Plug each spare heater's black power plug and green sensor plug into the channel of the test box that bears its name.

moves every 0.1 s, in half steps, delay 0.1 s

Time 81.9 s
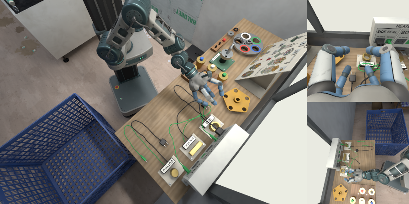C567 R570670328568545442430564468069t500456658i544500657m500544658r457500657e481589381

R504582520e545552508
R501566512
R501542508
R502524504
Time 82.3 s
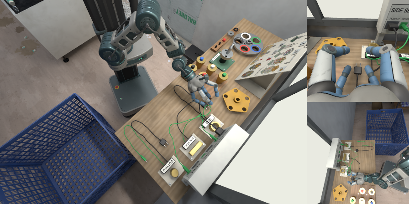C567 R572686333567547443429563468069t500456658i544500657m500544658r457500657e491599383

R500512502
R498504500
Re484512502
Re486510502
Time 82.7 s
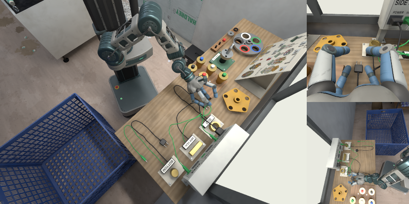C567 R572690334567547443429563468069t500456658i544500657m500544658r457500657e492602384

hold
hold
hold
hold
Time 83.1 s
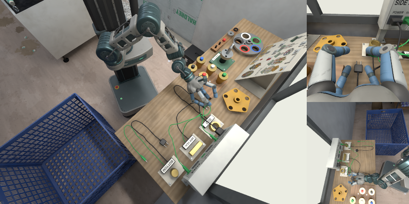C567 R572690334567547443429563468069t500456658i544500657m500544658r457500657e490602384

R501516494500498500500
R502532488500494500500
R502536486
R499530492500496500500
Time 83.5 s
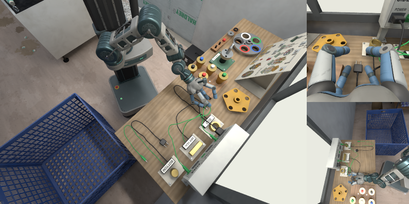C567 R573693333568547444430563467069t500456658i544500657m500544658r457500657e491605382

R500528498
R500524500t500501500m500499500
R498518500500502500500t500507498i490500498m500489497r510500498
R496510500500506500500t500505500i496500500m500495500r505500500
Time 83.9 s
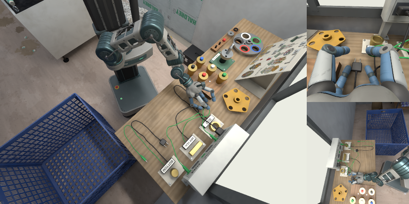C567 R573699332569547445430563465068t500456658i544500657m500544658r457500657e494609381

R496508500500508500500t500504500i496500500m500496500r504500500
R496506500500510500500t500504499i494500499m500494499r506500499
R494506503500508500500t500515495i477500492m500477492r523500492
R496506502500508500500t500504501i497500501m500501501r499500501
